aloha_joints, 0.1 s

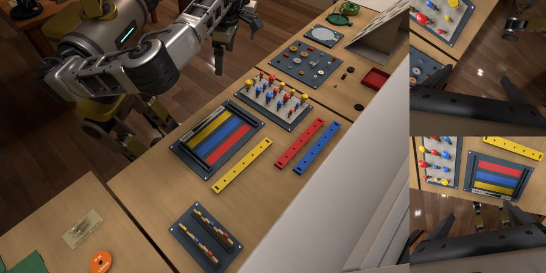R joints 111 4 -87 81 110 -97 79, 400 55 1066, 0 0 -100, 0 -100 0, 110. L joints 109 73 -99 114 99 -96 -51, 379 330 982, 0 0 -100, -100 3 0, 110. Torso joints 374. Base. Camera 544 -525 1527, -20 52 -83, 95 32 -2
[1.898, 1.281, -1.730, 1.990, 1.720, -1.673, -0.891, 1.00, 1.930, 0.067, -1.522, 1.422, 1.916, -1.691, 1.386, 1.00, 0.374, 0.000, 0.000, 0.000]

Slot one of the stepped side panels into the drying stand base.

[1.898, 1.279, -1.730, 1.991, 1.720, -1.673, -0.889, 1.00, 1.922, 0.102, -1.525, 1.454, 1.911, -1.687, 1.389, 1.00, 0.374, 0.000, 0.000, 0.000]
